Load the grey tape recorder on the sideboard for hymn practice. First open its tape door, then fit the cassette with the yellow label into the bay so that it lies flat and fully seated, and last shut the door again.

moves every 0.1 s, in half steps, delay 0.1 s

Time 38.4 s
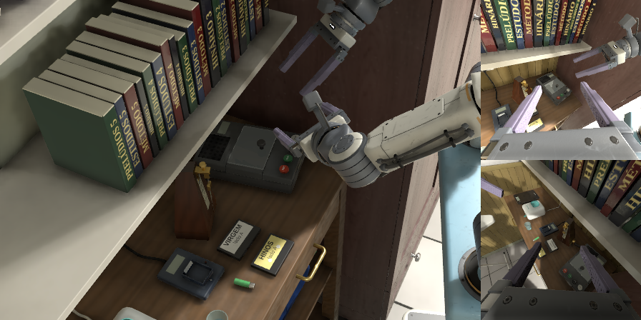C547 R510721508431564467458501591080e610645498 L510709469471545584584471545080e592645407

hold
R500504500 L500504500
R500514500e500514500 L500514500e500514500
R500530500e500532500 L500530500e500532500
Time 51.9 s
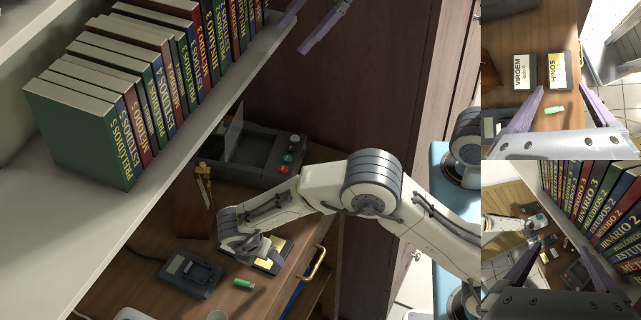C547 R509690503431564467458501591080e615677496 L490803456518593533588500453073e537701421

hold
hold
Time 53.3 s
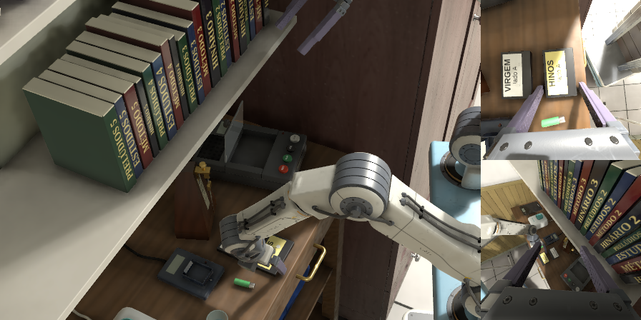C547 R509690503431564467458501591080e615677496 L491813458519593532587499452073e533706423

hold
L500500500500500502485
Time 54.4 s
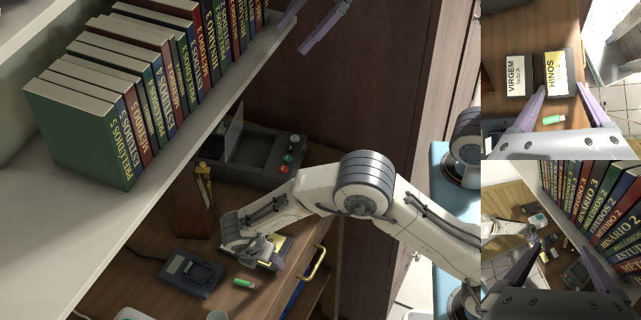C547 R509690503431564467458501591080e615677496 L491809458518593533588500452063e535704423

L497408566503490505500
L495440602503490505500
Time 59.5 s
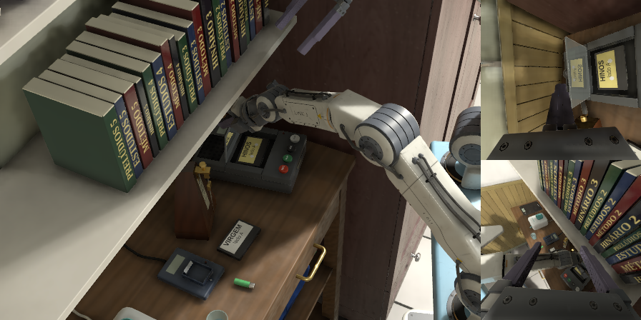C547 R509690503431564467458501591080e615677496 L467777537447569550568569477000e549709454

hold
L511504495500500498500
L526510490498500492500
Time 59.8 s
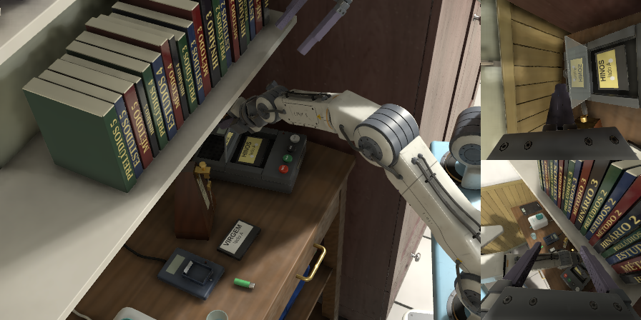C547 R509690503431564467458501591080e615677496 L467777537447569550568569477000e549709454

L553522481494500485500
L576534474493500477500
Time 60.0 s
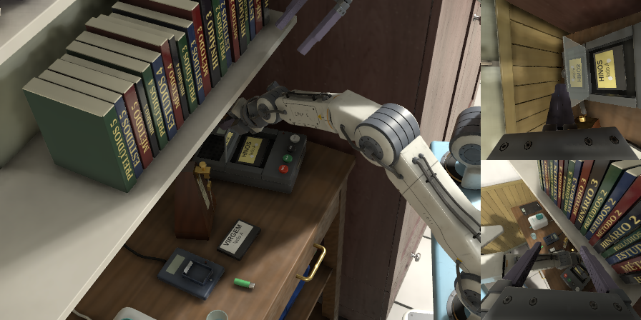C547 R509690503431564467458501591080e615677496 L470777536449570550570568477000e550707453

L582552473489500472500
L576558474489500470500
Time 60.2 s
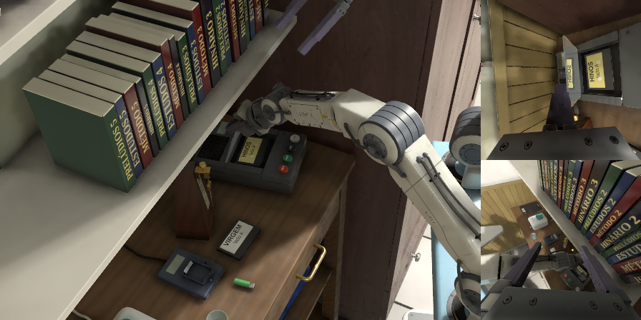C547 R509690503431564467458501591080e615677496 L474780534452573549573564476000e551706453

L557564481489500470500
L542564486492500473500
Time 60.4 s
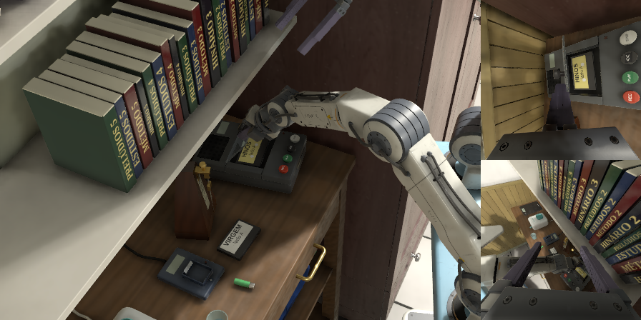C547 R509690503431564467458501591080e615677496 L482785532460579546579555474000e552705453

L526556490493500477500
L517546494494500483500
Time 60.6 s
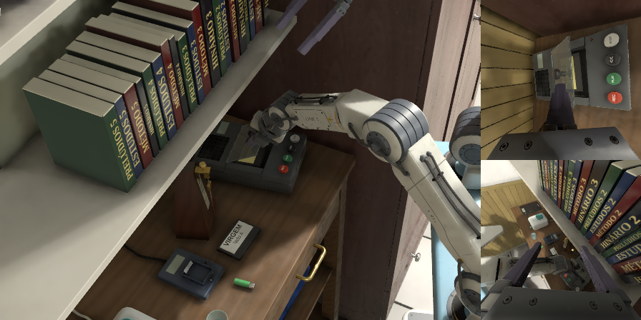C547 R509690503431564467458501591080e615677496 L485789531465582544582550473000e552706453

L507530496
L504520499498502492500
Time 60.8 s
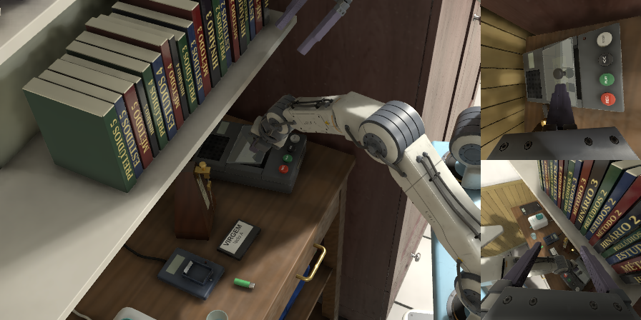C547 R509690503431564467458501591080e615677496 L487794530470585542585544472000e550708454

L502514500
L500510500499500496500
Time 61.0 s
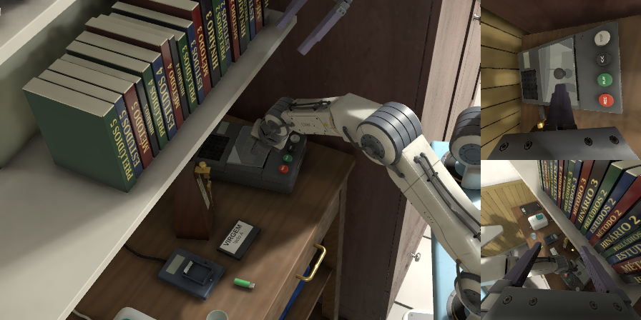C547 R509690503431564467458501591080e615677496 L487796530472586542586542471000e549709455

L500508500
L500506500
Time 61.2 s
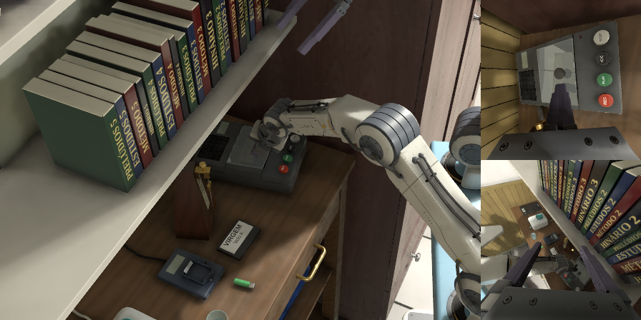C547 R509690503431564467458501591080e615677496 L487797530473586542586541471000e549709455

L500506500
L500506500
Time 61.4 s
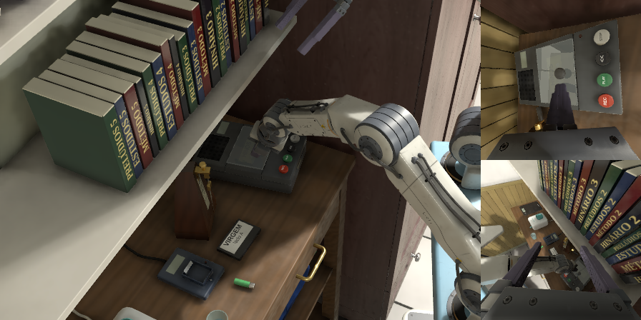C547 R509690503431564467458501591080e615677496 L487797530473587542586541471000e549709455

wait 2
L508490498
L515474494
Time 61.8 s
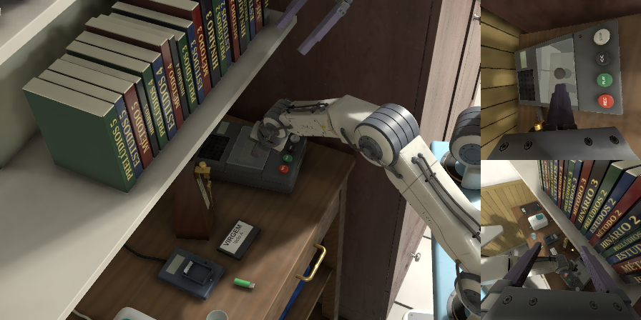C547 R509690503431564467458501591080e615677496 L487797530473587542586541471000e549709455

L540452487
L561434480
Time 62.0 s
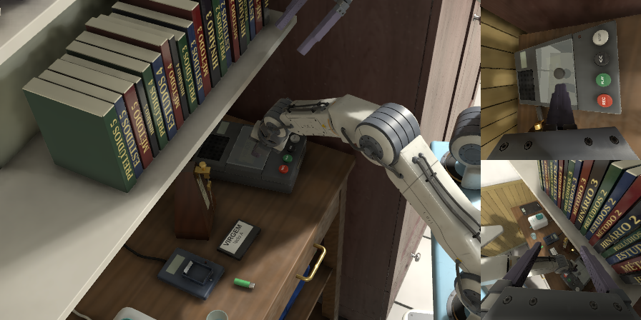C547 R509690503431564467458501591080e615677496 L488796530473587542586541471000e550708455

L588436471
L603448466500500498535
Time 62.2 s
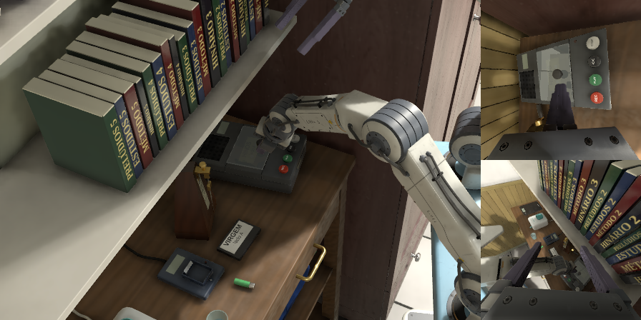C547 R509690503431564467458501591080e615677496 L492791528473587542586541471000e553704452

L595464468
L574476473500500498540
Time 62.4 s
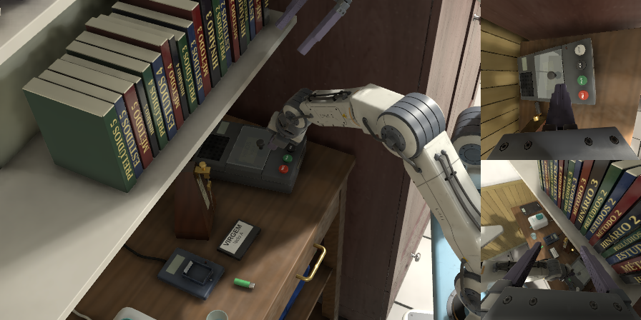C547 R509690503431564467458501591080e615677496 L500786526473587542586541471012e559697449

L547486483500500500535
L528492489
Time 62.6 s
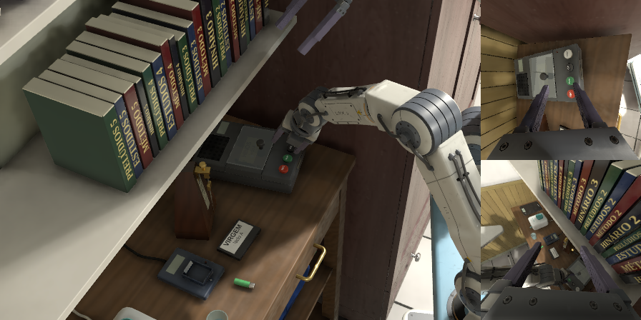C547 R509690503431564467458501591080e615677496 L507784523473587542587541471052e563693446

hold
hold
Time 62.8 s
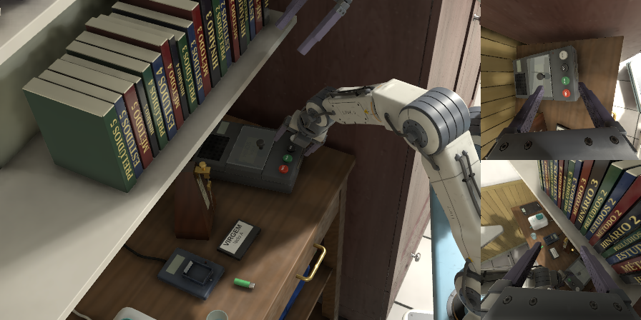C547 R509690503431564467458501591080e615677496 L510783522473587542586541471070e565692444

hold
hold
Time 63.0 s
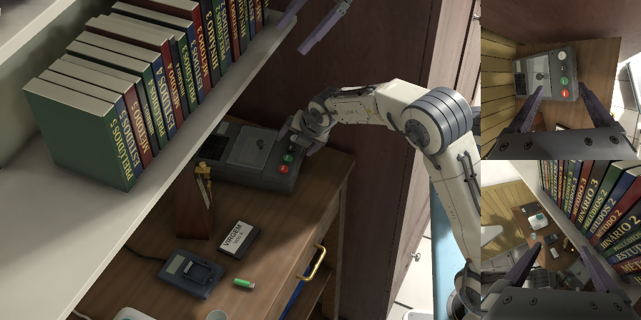C547 R509690503431564467458501591080e615677496 L510783522473587542586541471070e566691444

hold
hold
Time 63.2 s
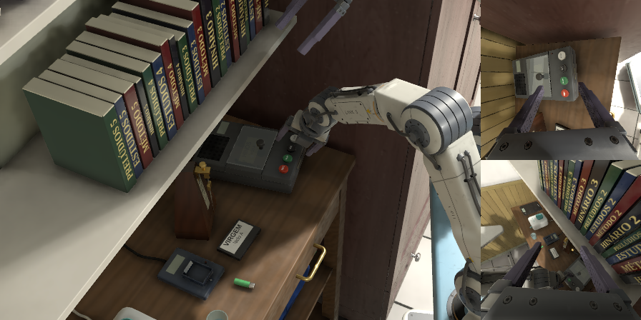C547 R509690503431564467458501591080e615677496 L510783522473587542587541471070e566691444

hold
hold
